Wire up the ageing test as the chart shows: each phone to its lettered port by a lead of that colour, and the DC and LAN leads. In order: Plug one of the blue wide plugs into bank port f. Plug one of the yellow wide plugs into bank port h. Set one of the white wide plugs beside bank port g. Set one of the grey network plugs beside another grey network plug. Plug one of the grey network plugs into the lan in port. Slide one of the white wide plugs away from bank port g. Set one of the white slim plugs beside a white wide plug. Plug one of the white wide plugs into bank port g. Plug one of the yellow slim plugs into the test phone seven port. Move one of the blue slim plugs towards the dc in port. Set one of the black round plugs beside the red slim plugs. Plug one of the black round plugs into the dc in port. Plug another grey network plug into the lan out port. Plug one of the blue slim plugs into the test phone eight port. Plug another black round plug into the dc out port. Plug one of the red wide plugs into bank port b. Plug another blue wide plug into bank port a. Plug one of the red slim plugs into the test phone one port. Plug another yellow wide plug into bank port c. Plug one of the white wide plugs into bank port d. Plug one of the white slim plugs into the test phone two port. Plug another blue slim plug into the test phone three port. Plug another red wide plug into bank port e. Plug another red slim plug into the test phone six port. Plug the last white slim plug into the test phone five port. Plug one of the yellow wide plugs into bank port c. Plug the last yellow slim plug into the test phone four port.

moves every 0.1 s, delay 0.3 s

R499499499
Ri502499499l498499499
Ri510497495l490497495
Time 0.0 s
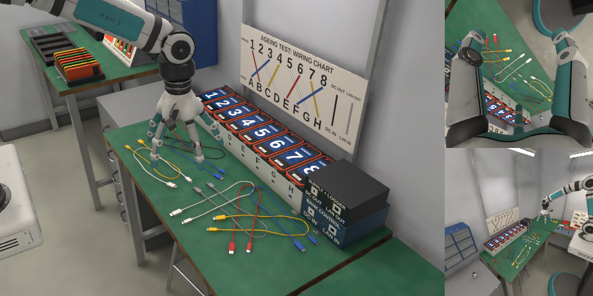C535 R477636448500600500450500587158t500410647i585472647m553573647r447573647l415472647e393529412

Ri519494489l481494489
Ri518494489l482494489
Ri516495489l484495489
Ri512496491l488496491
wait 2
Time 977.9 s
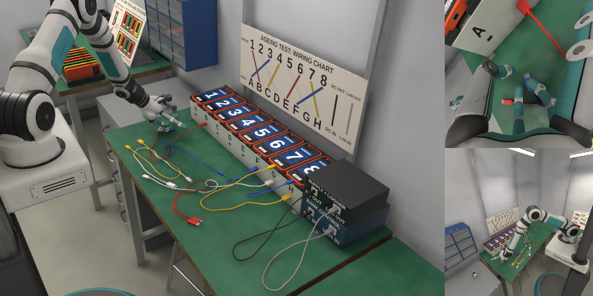C535 R449707596559577526430564469032t500476647i613463629m514519646r485519647l387463629e402572526

R489496489500507500500
R490497491500506500500
R494498494500504500500
hold
hold
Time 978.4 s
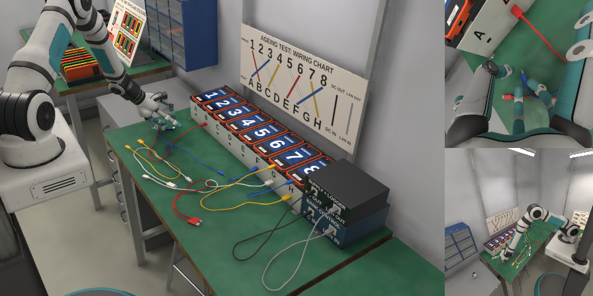C535 R446704593560577522428564474033t500476647i613463629m514520646r485519647l387463629e399569525

hold
R502499504500502500500
R505499509500504500500
R508499513500506500500
R509500514500507500500
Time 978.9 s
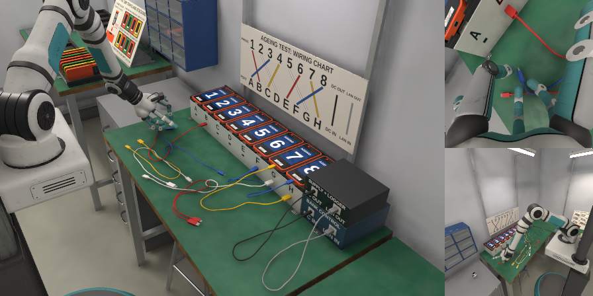C535 R445703592561577519427564477033t500476647i613463629m514520646r485519647l387463629e398569525

R507501510500506500500
R504502504
R502503499501501499500
R501503496
R501503494
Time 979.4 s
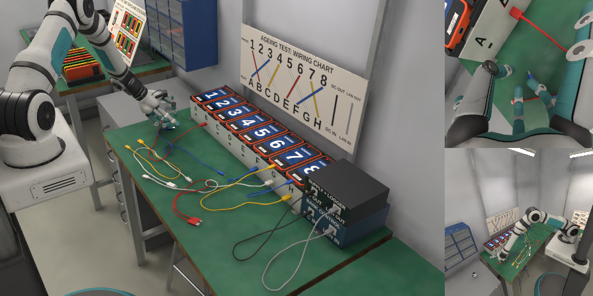C535 R449704598563577513425564484033t500476647i613463629m514520646r485519647l387463629e399575528

R501502494
R501502494
R501502494
R500503494
R500503494
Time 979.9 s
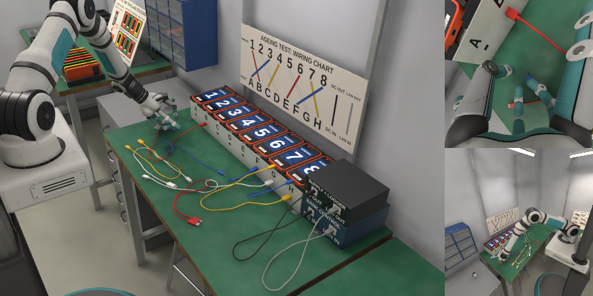C535 R449706596563576513425565485033t500476647i613463629m514520646r485519647l387463629e399576529

R500501494
R501500493m502501501
R501499493m502502502
R501499494m502502502
R501498496m500501500
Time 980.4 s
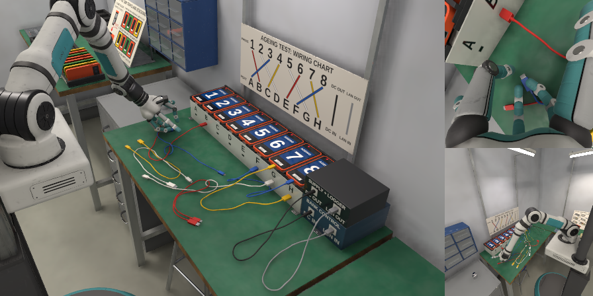C535 R450708594563576513425565485031t500476647i613463629m513518645r485519647l387463629e400576529

R500496498
R500492498
R498489498
R493490499
R486492499
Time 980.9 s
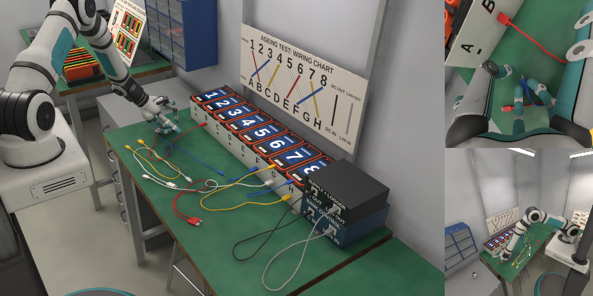C535 R450707592563576513425565485033t500476647i613463629m514520647r485519647l387463629e400575528

R484495499
R486497499
R492498499
R497499499
hold
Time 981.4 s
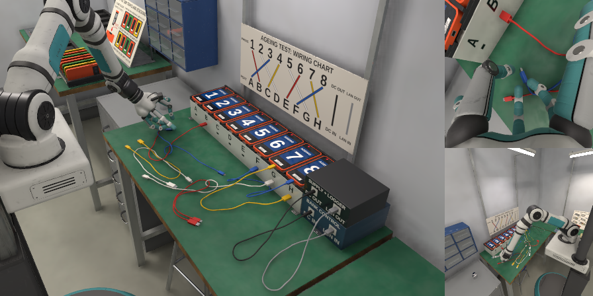C535 R445703592563576513425565485033t500476647i613463629m514520646r485519647l387463629e397571527

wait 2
R501499500500501500500t500501500m500499500r501500500
R503500501500503500500t500505498i497501502m498497498r503497498l503501503
R504501502500504500500t500501500i499500500m500499500r501499500l500500501
R504501503500505500500t500504500i501500499m498497500r502497500
R504501503500505500500t500503501
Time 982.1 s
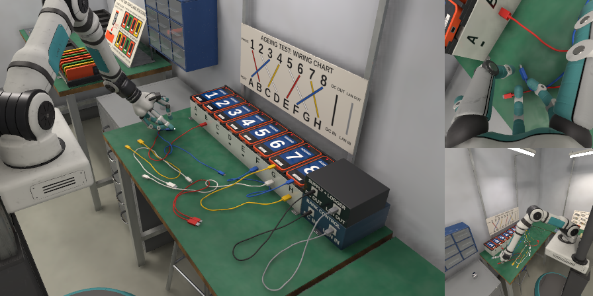C535 R444704592563576512425565486032t500476647i613463629m514520646r486519647l387463629e396571527

R504501502500504500500t500504500m498497500r503497500
R503502501t500501500i500500501m500499500r501499500
R501503499500501500500t500504498i497501503m498497499r502497499l500501500
R500503497t500501500i500500501m499499500r501499500l499500499
R500502496t500502499i499500500r501499499
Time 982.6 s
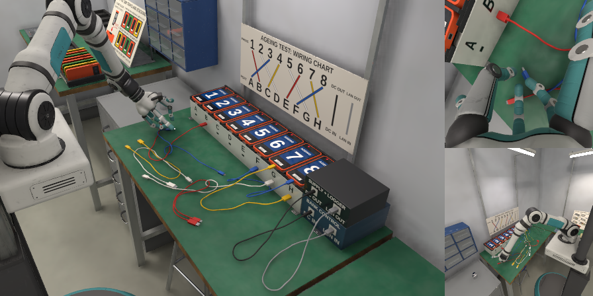C535 R446705594564576507424564492023t500482646i613463628m512516646r489516646l388464630e397575529

R500502494t500504498i497501503m498498498r502497498l500500499
R500502494t500506497i494502505m497497498r503495497l504501503
R500503494i494502505l506502505
R500503494i494502505l505501504
R500502495t500494503i506498494m502503503r497504503l495498496
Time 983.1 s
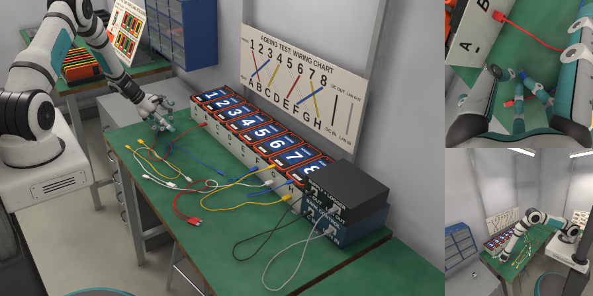C535 R447707593564577506424564492015t500486644i609465633m510513645r491513645l391465633e398576529

R500502497i507498494
R500501498i507498494l495498496
Rt500498501i506498494l496499496
Ri503499497m501502502l496499496
hold
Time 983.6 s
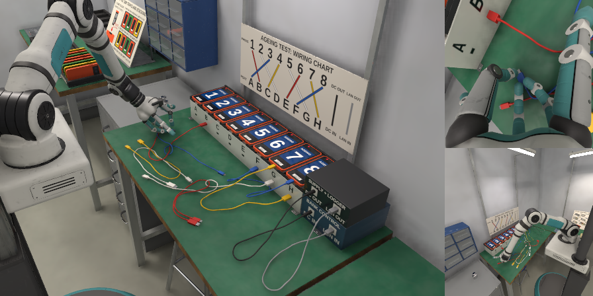C535 R447709591564577506424564492016t500484645i608465634m510513646r490513645l394465635e398576529

Rm501503501r498503502l498499498
hold
Rm502504501r498504502
R499499498501501500500
R499498498501502500500
R497499499r498504502
R496500499m499499500r499505502
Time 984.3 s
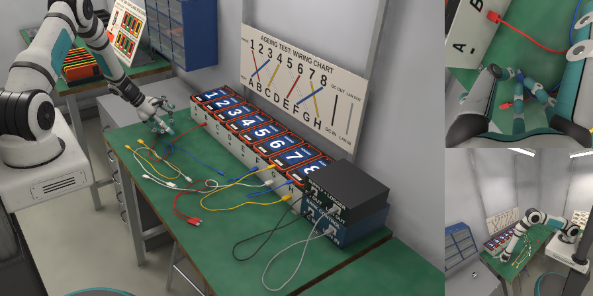C535 R447708591564577506424564492018t500482646i613464629m510514646r490513646l393465635e398576529

R496501499
R496502499m499498499r500503501l494498494
R497504499l496499496
R498504498t500501500m498498499r501502501l494498495
R499504498t500502499i499500501m497498499r501502501
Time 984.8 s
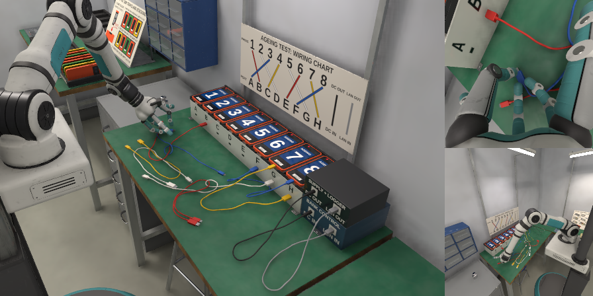C535 R445709591564576506424564494020t500482646i613464629m511515647r489513646l393465635e397577529

R499505498t500505498i495501504m496496498r502501500l498500498
R499505498i494502505l502501502
R499504498i494502505m497498498r501503501l504501503
R499503498t500502499i494502505m497499499l503501502
R499503498i494502505r500505503l502501502
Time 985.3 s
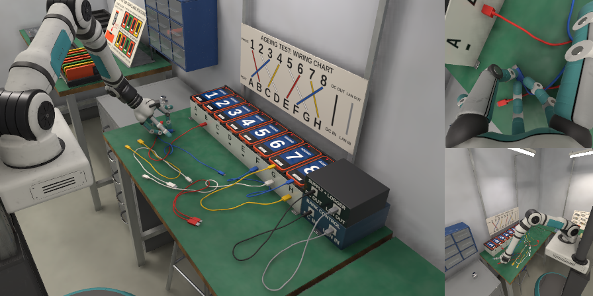C535 R444711591564576506424564494011t500486645i610464631m510511646r492506642l391465633e396578530

Ri494502504l505502503
R499503499t500501499i494502504m498501500r500504503l505502504
Rt500501500i494502504r500505503l505501503
Rt500502500i493502504m497501500r500505503l506502504
Rt500502500m497501500r500505503
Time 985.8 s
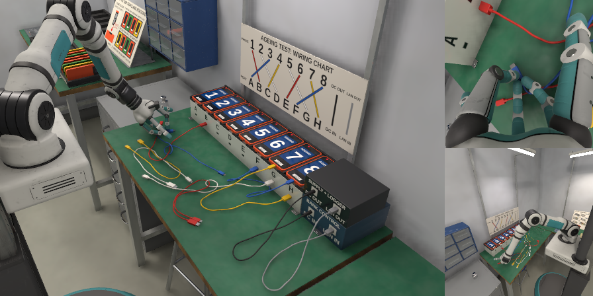C535 R443712591564577506424564494005t500488644i601467639m509508644r493505641l398467638e396579531

Rt500502499i495502503m496501500r501504503l505502503
Rt500499500i498501501m497502501r500506504l502501501
Rt500499500i501500499
R501501498t500500501i503499498r500506503l499499499
Rt500501500i504499498m497502500l498499498
Ri503499498l498499498
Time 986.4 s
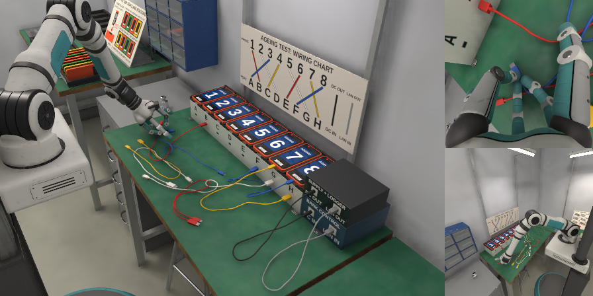C535 R443712591564577506424564494003t500489644i592470644m509506644r494503641l405470643e396579531

Ri502499499r500505503l498499499
Rt500501500i502499499
hold
hold
Rm497501500
hold
hold
Rt500501499l499500500
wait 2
Rl498499498
Rt500501500l497499498
Rl498499498
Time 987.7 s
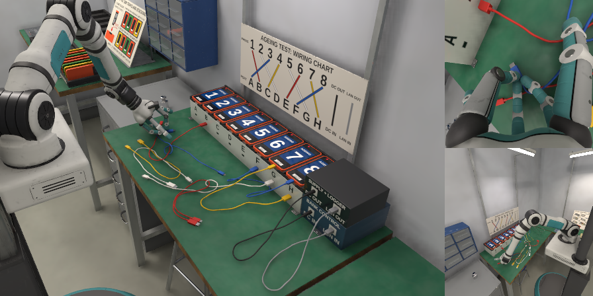C535 R443712591564577506424564494002t500490644i598468640m508506644r494503641l401468641e396579531

Rl500500499
Rl500500499
Rr501505503l502501501
hold
hold
hold
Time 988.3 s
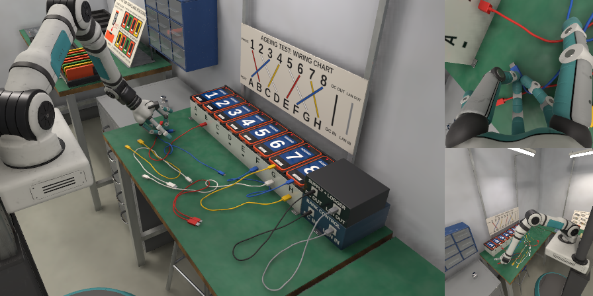C535 R443712591564577506424564494002t500490644i598468640m508506644r494503641l400467639e396579531

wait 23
R501499498
R501496498
R501492498
R501489499t500502499i499500501m497499499r501502501l501500501
R500488499t500503498i496501502m497498498r502500500l504501502
R500488499t500497503i515495489m500502502r499504503l485495489
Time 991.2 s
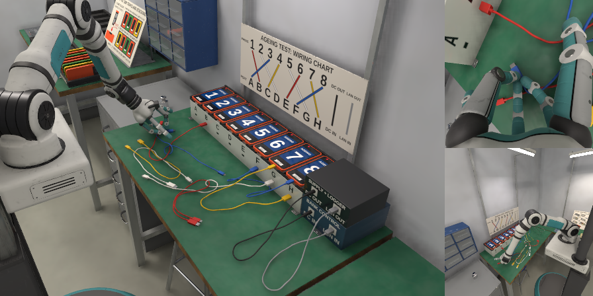C535 R443711590564577506424564494002t500491644i598468640m507508645r494505643l402468640e396578530

R500492499t500499503m498499502r501502503
Rt500500502r502500502
Rt500504501m496496500r503497501
Rt500505500m495494501r504495502
Rt500502500r505495502
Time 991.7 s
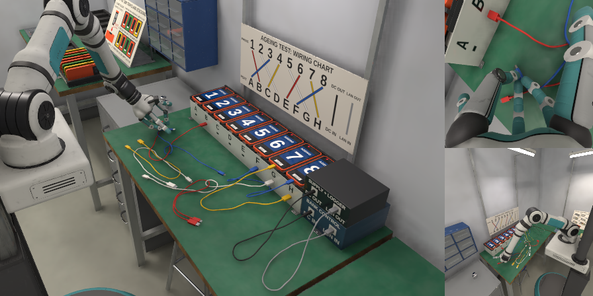C535 R443706591564577506424564494005t500490646i610464632m507509647r493508647l390464631e396575529

Rt500505497i499501501m494493497r505495496l501500501
Rt500507496i495502505m492491495r507493494l504501504
R499498499t500505497i494502505m493494496r506496496l506502505
Rt500504498i494502505m494495497r506497497l506502505
Ri495501504
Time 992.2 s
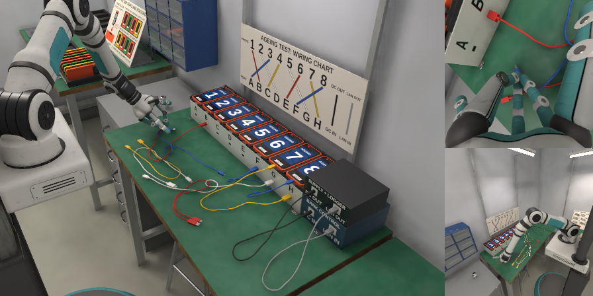C535 R443706591564577506424564494000t500494647i612464630m506505650r494504649l388463630e396575529

Ri495502504l504502503
Ri496501503l504502503
Ri498501501m495495497r505496497l504501503
Ri499500500
Ri499500500
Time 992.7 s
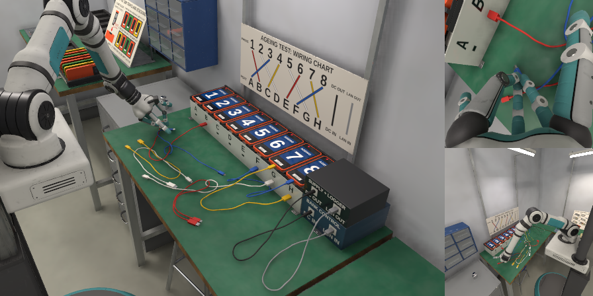C535 R443706591564577506424564494000t500494647i603466637m506505650r493505649l395466636e396574529

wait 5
Ri501500500
R500498499t500502498i503499498m496497497r504498497l497499498
R501497500t500501499i508498495m499501498r503500497l492498494
R501497500t500496500i510497492m501503497r500504498l490497492
R501497500t500499500m501504499r501501498l492498493
R500497500t500496500i505498496m502505499r499503499
R500497500t500499500m499501498r501501499
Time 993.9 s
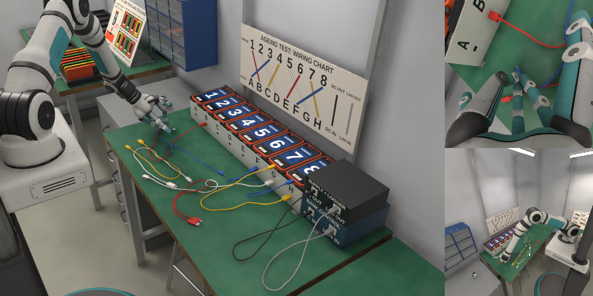C535 R444706591564577506424564494000t500493646i606466635m507505650r493506648l393465635e396574529

R500497500t500496500m500502498r499504500l497499497
R501497500t500498500m499500499r500502500
R501497500t500495500m501503499r498504500
Rt500493500m503506500r497506500l498499498
Rt500493500m504506500r496506500
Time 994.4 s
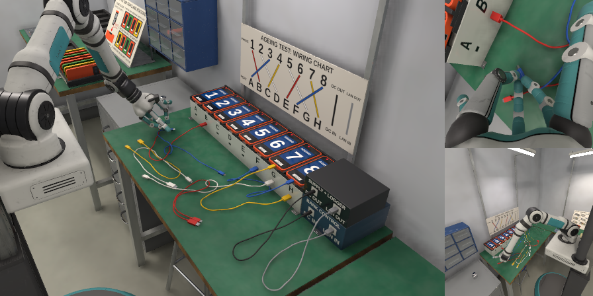C535 R444705592564577506424564494007t500489646i612464630m508509647r493509646l389464631e396574528

hold
hold
hold
hold
hold
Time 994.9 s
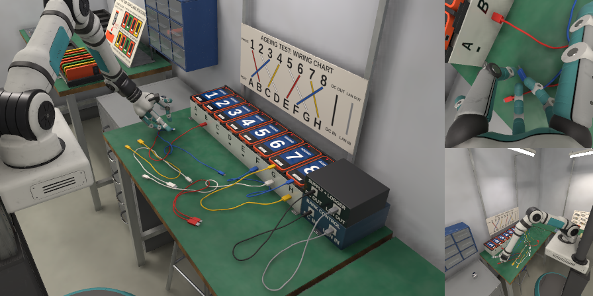C535 R444704592564576506424564494022t500481646i611464631m511515647r489515646l387463629e396574528

hold
R503499502
R507500505
R507503503
R504505500
R501503498500500500500
R500502495
R500502493
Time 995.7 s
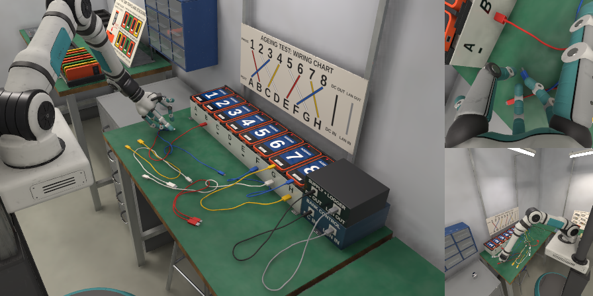C535 R446705593564577505424564494023t500481646i611464631m511515647r488516646l387463629e397576529

R500502494
R499502495
R498502496
R496501497
R496501498
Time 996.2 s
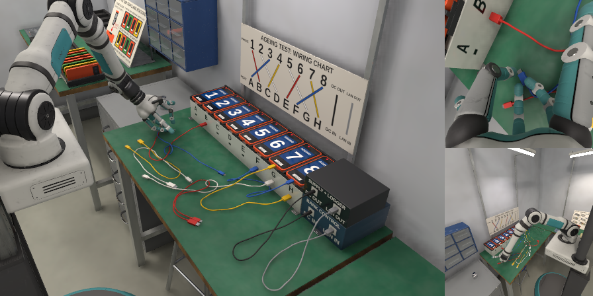C535 R447707592564577505424564494023t500481646i611464631m512515647r488516646l387463629e398576529

R496502498
R497503499
R498504499r500503501
R499504498r500505502
Rm499501500r499507503
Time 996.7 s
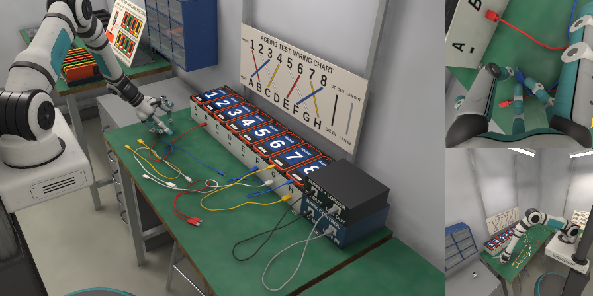C535 R445709591564577505424564494022t500481646i611464631m512515647r488513645l387463629e397577530

Rr499509505
Rm499501500r498510505
Rm499501500r498512506
Rr497513506
Rr497514506
Rr496515506
Rm500499500r496516506
Rr495517507
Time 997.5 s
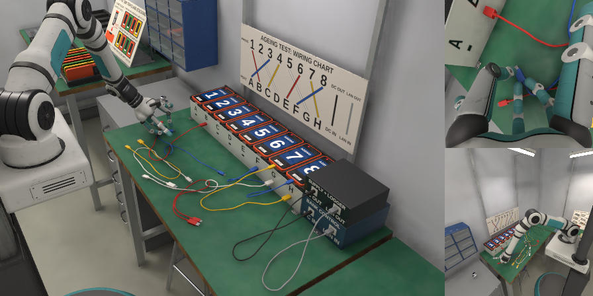C535 R445710591564577506424564494019t500481646i611464631m511516647r491510644l387463629e397577530

Rr495518507
R500502498500497500500r494519507
R500502498500493500500r494520507
R500502498500490500500m500499499r493521507
R499502498499488500500r492522507
R500501499500489500500r495512503
R499502499500491500500r495511503
R499502499500494500500
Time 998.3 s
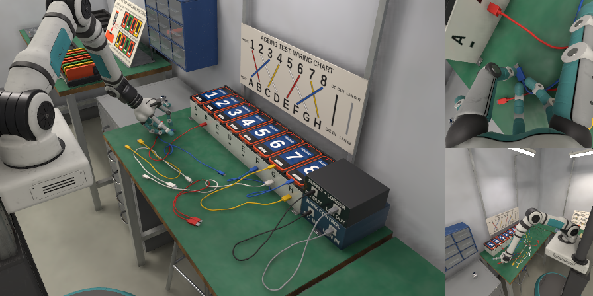C535 R444709591564576510424565489021t500481646i611464631m512516647r491514646l387463629e397576529

Rr496510504
R499501498m500501501
hold
hold
R500500499500504500500r496510504
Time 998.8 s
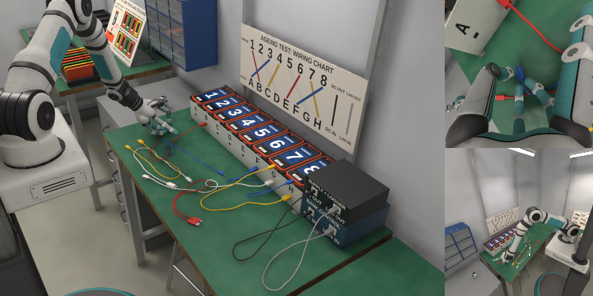C535 R444710591561576520427564477023t500480646i611464631m511515646r489517647l387463629e398574528

R501499499500507500500
R501499499500509500500
R502499499499510500500r495508503
R502500498499507500500r495507503
R502501497500503500500r495505502
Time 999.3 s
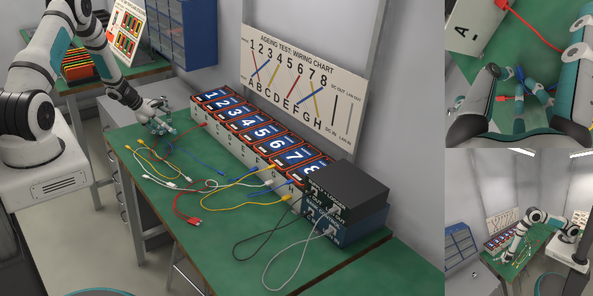C535 R444709591562577517426564481024t500480646i611464631m511516647r489518648l387463629e398574528

R502502496r496505502
R502503496t500501500m499498499r500499500
R502503496t500502499r502497498l501500500
R502503496t500505498i499500501m497496498r505494497l503501503
R501502497t500506497i495502504m496495497r506495497l506502506
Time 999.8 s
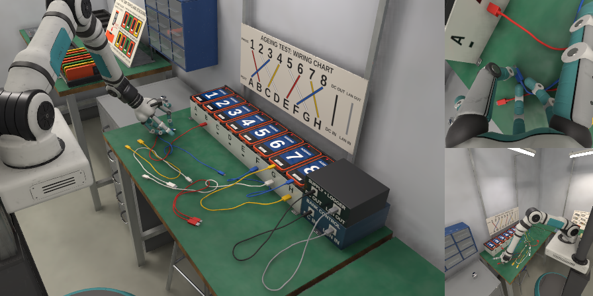C535 R445709591563577510424564488025t500480646i611464631m511516647r487519648l387463629e397575529

R500502497t500503498i493503506m498497498r505497498l507502506
R499502498t500503499i494502505m498497499r505498498l507502505
R498501498t500500501i494502505m499500500r503500499l506502504
R499502497t500501500i494502504m498500500r504500499l504502503
R499502497m499501500r503501500l506502504
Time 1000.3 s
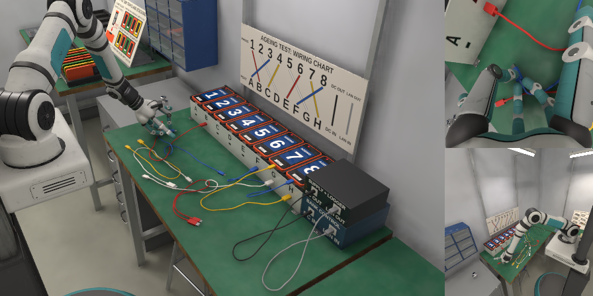C535 R445711590563577510424564488013t500486644i607465634m508511644r489511645l393465634e398576529

R498502497t500502499m498500500r504500500l506502504
Rt500500501i495501503m499501500r503502500
R499502498t500501500i494502503m498500500r505501500l504501502
Rt500502499r505501499
Ri496501502m498500500l503501501
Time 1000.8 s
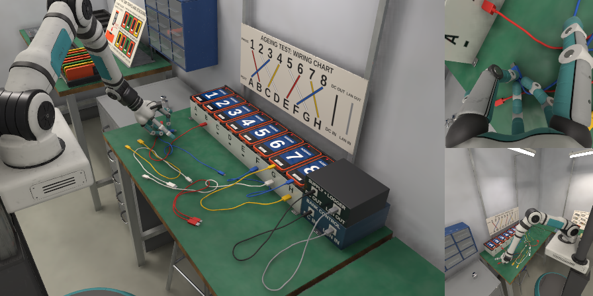C535 R444711590563577510424564489009t500488644i599468640m508508643r489508644l402468641e397577529

Rt500502499i496501502l503501501
Ri496501502l504501502
R500500497r505502500
R500498497m497501500l502501501
R500495498
